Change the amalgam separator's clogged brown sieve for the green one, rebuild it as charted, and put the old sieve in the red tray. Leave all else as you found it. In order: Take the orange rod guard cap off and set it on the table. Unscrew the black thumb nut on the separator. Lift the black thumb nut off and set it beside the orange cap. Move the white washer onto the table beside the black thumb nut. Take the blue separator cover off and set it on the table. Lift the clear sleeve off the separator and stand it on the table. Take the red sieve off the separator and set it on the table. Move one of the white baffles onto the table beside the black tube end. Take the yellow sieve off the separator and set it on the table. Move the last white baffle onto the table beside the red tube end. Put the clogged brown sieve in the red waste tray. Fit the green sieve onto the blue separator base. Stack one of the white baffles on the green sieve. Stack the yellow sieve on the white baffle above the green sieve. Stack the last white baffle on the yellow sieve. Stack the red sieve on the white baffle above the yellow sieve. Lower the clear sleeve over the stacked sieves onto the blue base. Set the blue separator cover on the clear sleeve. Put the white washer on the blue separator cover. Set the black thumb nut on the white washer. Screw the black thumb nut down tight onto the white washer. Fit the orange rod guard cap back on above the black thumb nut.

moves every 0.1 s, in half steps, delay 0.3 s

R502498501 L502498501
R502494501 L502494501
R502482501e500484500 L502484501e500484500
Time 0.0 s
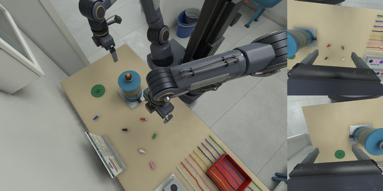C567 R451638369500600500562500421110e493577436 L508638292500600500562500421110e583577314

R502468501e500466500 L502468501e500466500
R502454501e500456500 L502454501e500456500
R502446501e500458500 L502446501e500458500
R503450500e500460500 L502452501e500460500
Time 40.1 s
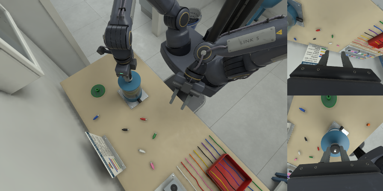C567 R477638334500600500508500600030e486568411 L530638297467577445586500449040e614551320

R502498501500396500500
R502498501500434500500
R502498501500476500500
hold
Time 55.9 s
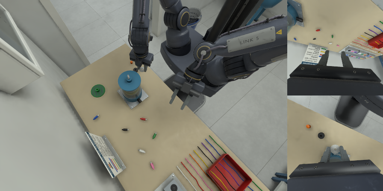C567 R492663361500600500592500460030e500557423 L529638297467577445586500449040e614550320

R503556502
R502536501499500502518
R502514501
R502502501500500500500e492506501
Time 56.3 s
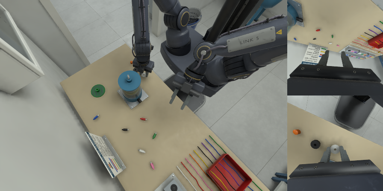C567 R494684364500600500592500460030e492562413 L529638297467577445586500449040e614550320

hold
hold
hold
R502480501
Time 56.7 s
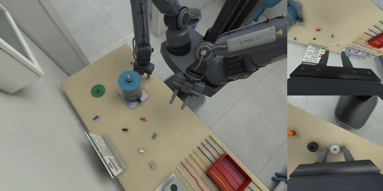C567 R495687364500600500592500460048e490565409 L530638297467577445586500449040e614550320

R500456500
R498428496500500500497
R496410492
R494398488
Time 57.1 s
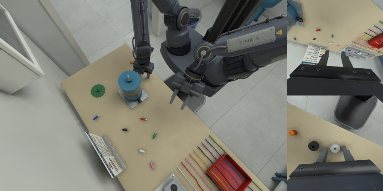C567 R494684364500600500592500460048e490564411 L529638297467577445586500449040e614550320

R492398484
R490400483
R490398480
R490402480
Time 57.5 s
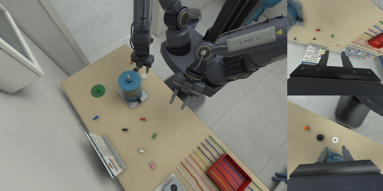C567 R493665362500600500592500460045e498558422 L530638297467577445586500449040e614550320

R486402475
R478408462
R472422450
R463448431
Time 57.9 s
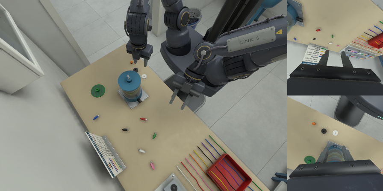C567 R490643357500600500592500460045e504555428 L530638297467577445586500449040e614550320

R458476422
R459500428
R468516442
R480532466
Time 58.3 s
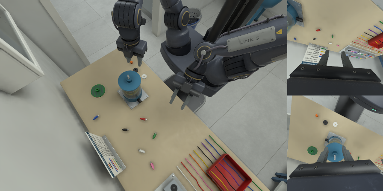C567 R483629345500600500592500460045e502556422 L530638297467577445586500449040e614550320

R492542487
R498546499
R502546501e485512497
R502542501
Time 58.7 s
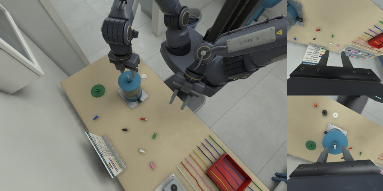C567 R477633334501600501592500460045e495561409 L530638297467577445586500449040e614550320

R502536501
R500520503
hold
R502498501
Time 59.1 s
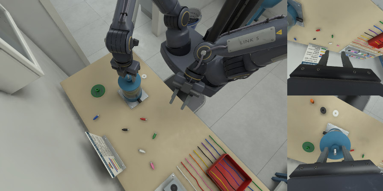C567 R477643334500600500592500460045e493563408 L530638297467577445586500449040e614551320

R502498501500500500460
R502500501500500500460
R502500501500500500460
hold
hold
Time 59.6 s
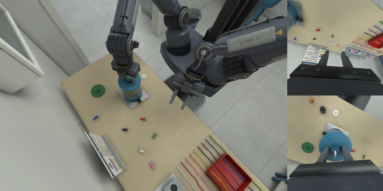C567 R477645334500600500592500460045e492564407 L530638297467577445586500449040e614551320

R502498501499500502460
hold
R502498501500500500500
hold
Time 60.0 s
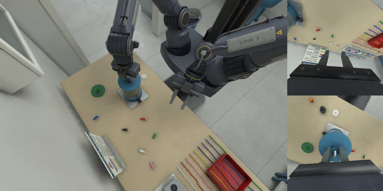C567 R477645334500600500592500460027e492564407 L530638297467577445586500449040e614551320

hold
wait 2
R500476503
R500452503
R502428501
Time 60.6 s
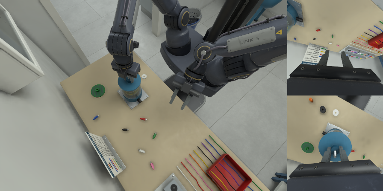C567 R477645334500600500592500460026e492564407 L530638297467577445586500449040e614551320

R500416503
R495428514
R485456531
R467480555
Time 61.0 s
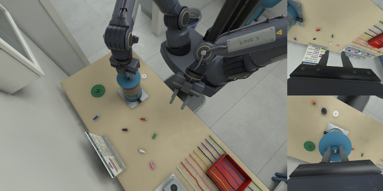C567 R477638334500600500592500460026e494562409 L530638297467577445586500449040e614551320

R455498576
R450516585
R452532583
R456554574
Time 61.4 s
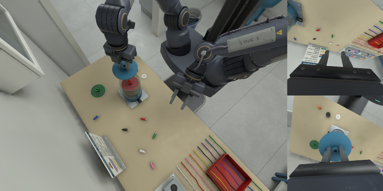C567 R474625338500600500592500460026e497559415 L530638297467577445586500449040e614551320

R465572558
R471586550
R478592541
R482596534
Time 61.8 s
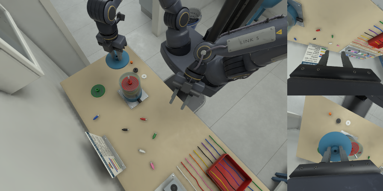C567 R463632357500600500592500460026e498558425 L530638297467577445586500449040e614551320

R483598530e464524498
R486598527
R488598523
R493592517
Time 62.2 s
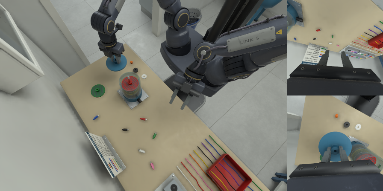C567 R457653366500600500592500460026e494561427 L529638297467577445586500449040e614551320

R499580509
R500560503
R502536501499500502520
R503516500
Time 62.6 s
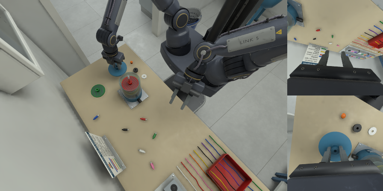C567 R454672371500600500592500460026e485567425 L529638297467577445586500449040e614551320

R502502501500500500500
hold
hold
hold
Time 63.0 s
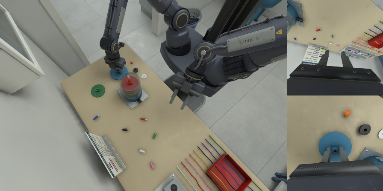C567 R454684372500600500592500460026e481571422 L529638297467577445586500449040e614550320

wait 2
R503478500
R503454500500500500476
R505426494
R508408489
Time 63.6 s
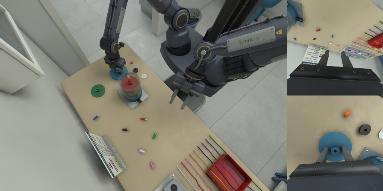C567 R454684372500600500592500460046e481571422 L529638297467577445586500449040e614551320

R513400482
R516400477
R518398476
R516402475
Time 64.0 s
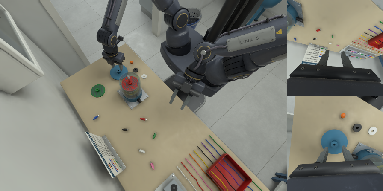C567 R455669370500600500592500460045e488565425 L529638297467577445586500449040e614550320

R517402470
R519408464
R522416446
R522436432
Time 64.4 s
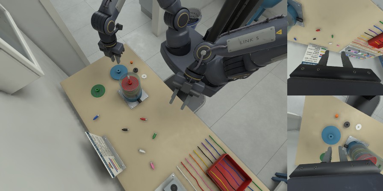C567 R458648365500600500592500460022e495560427 L530638297467577445586500449040e614551320

R522462419e478516449
R520490418
R517516436
R512532459
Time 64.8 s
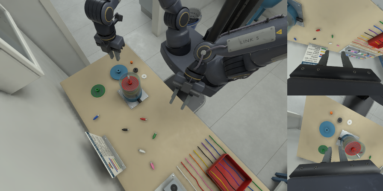C567 R462630354500600500592500460022e497559423 L530638297467577445586500449040e614551320

R506542482
R502546497
R500546503
R500546503
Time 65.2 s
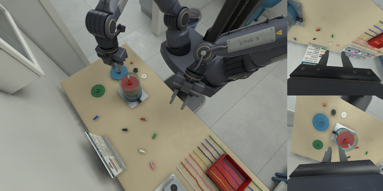C567 R465632340500600500592500460022e492563412 L530638297467577445586500449040e614551320

R502546501
R502544501
R502542501
R502536501
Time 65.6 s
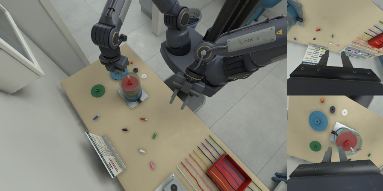C567 R465641339500600500592500460022e490564411 L530638297467577445586500449040e614551320

R502518501
R502504501
hold
R502498501500500500478
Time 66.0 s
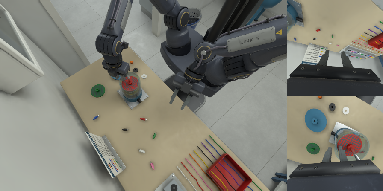C567 R465652339500600500592500460022e488566409 L530638297467577445586500449040e614551320

hold
hold
hold
hold
hold
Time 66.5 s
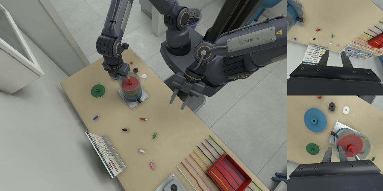C567 R465652339500600500592500460018e488567409 L530638297467577445586500449040e614551320

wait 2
R500482503
R500460503
R502430501
R503408500
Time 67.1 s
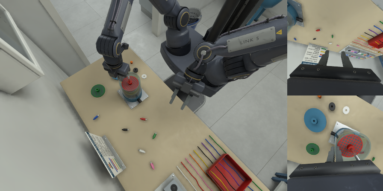C567 R465652339500600500592500460004e488567409 L530638297467577445586500449040e614551320

R503394500
R502386501
R502386501
R502392501 L499498504
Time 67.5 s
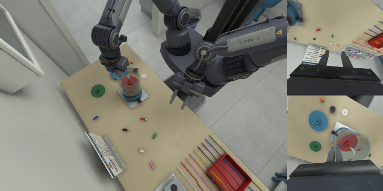C567 R465639339500600500592500460004e491564411 L530638297467577445586500449040e614551320

R501404506e506498495 L485498517500504500500
R498424516 L470496535500510500500
R489456546 L449494557499518502500
R483484574 L435494572499522502500
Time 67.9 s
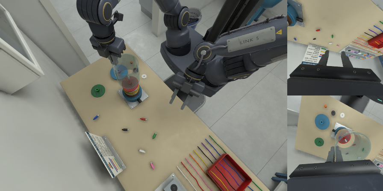C567 R465618339500600500592500460004e495561411 L530638297467577445586500449040e614551320

R479498596 L427492580500524500500
R478504605 L424492581500526500500
R476516608 L424492581500526500500
R476528604 L426494582500524500500
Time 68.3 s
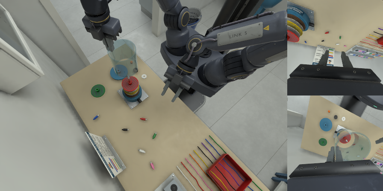C567 R463605348500600500592500460004e497559417 L519637308461577449580500439040e605550320

R478544598 L426494582500524500500
R481558587 L427496576502524501500
R482566583 L433510555502520501500
R483570581 L437524536499516502500
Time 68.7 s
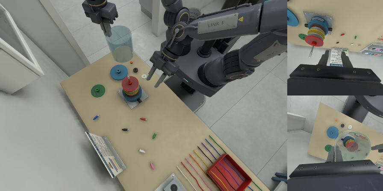C567 R457608371500600500592500460004e505555433 L502636326453577457567499426040e590550322

R483572581 L453530510499510502500
R484572580 L472528494
R485572578 L490518490
R486574577
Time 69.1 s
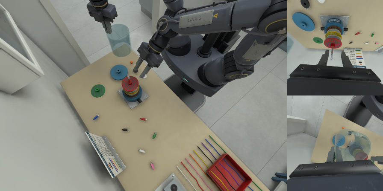C567 R453623389500600500592500460004e511554441 L487638338447577464555499417040e576553325

R487580565 L503498500
R490586552
R495590531
R500580510
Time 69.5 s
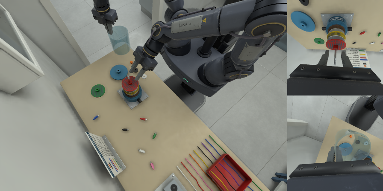C567 R449640407500600500592500460004e513554443 L482642337446577465554500416040e571555325

R504556501
R504534498500500500522
R503514500
hold
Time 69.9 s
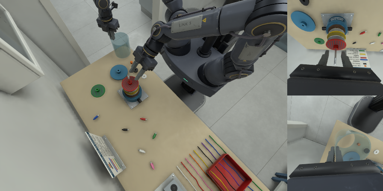C567 R447659414500600500592500460004e506557443 L482642337446577465554500416040e571555325

hold
hold
hold
hold
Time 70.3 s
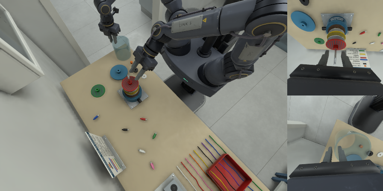C567 R447664414500600500592500460019e503558442 L482642337446577465554500416040e571555325

hold
hold
hold
R504498498 L504498498
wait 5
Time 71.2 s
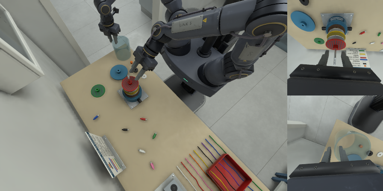C567 R447664414500600500592500460026e503558442 L482642337446577465554500416040e572555325

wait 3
L495510494
L487520488
L482528484
L479530485
L482528484
L487524488
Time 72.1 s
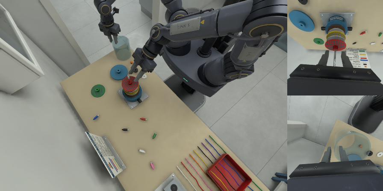C567 R447664414500600500592500460026e503558442 L481644336446577465554500416040e570556325

L494514491
L500502497
hold
L502498501500500500460
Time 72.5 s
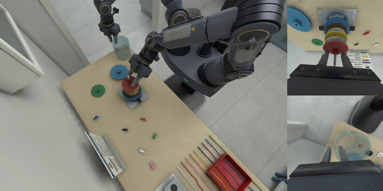C567 R447664414500600500592500460026e503558442 L476651333446577465554499416040e564559325

hold
hold
hold
hold
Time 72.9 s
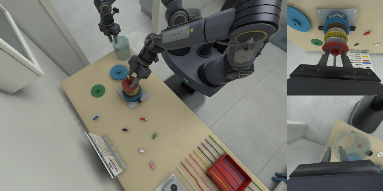C567 R447664414500600500592500460026e503558442 L476651333446577465554499416040e563559325

hold
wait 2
R503476500 L503476500
R503454500 L503452500
R502438497499500502500 L504424498
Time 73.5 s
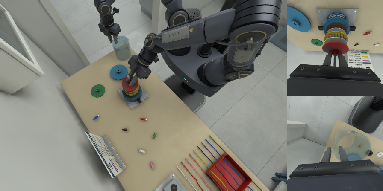C567 R447664414500600500592500460026e503558442 L476651333446577465554499416021e563559325

R498432489496500502514 L503406500
R495450466489500505500 L507406500
R489476447481500509500 L515422503
R483498428475500511500 L540454509500502500500
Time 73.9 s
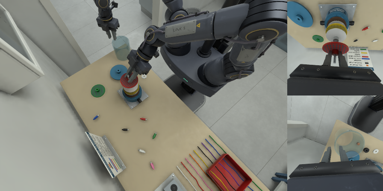C567 R447654413499600499592500460026e508556443 L476640332446577465554500416021e568557324

R482504415469500512500 L565480515
R480504409467500515500 L587504519500504500500
R480504409467500515500 L595522522500504500500
R480504411467500515500 L585548520500504500500
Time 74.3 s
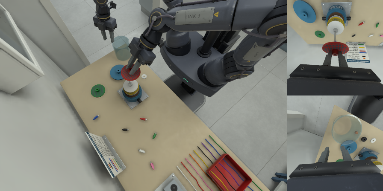C567 R443650401493599484592500460040e509555443 L481626334446577466553500415021e578553323

R478504412467502515500 L571572517
R479502413468502514500 L555588513501502498500
R481502417468500514500e459524505 L545598510e459506505
R485502435475500511500 L534600508500502500500e438510507
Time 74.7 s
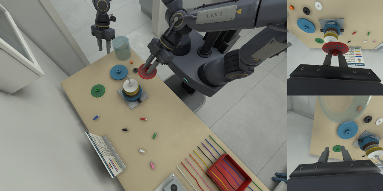C567 R439651381483590461592500460040e505557442 L500633338444576467550500414021e591550323

R489500455481500509500 L529600508
R496498475 L527600507502502501500
R500498493496500502500 L525604506
L518598503
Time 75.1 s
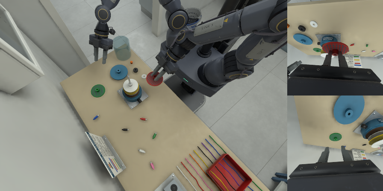C567 R434652365475579444591500459040e497561442 L508655340444576468549500413021e583551325

L509586501500500500500
L504564501
L503536502500500500519
L503516500
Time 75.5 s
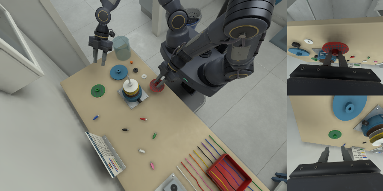C567 R434652363474577441591500460040e496562443 L512674341444576469549500413021e561559329

hold
hold
hold
hold
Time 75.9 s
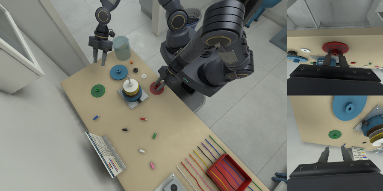C567 R434652363474577441591500460040e496562443 L512684341444577469549500413030e550567330

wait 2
L509480504
L516456509
L510428510
L495408506
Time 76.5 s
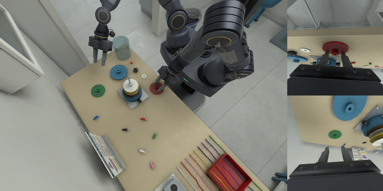C567 R434652363474577441591500460040e496562443 L512684341444577469549500413040e550567330

L470406500500498500500
L450412498500496500500
L436412496500494500500
L436416493
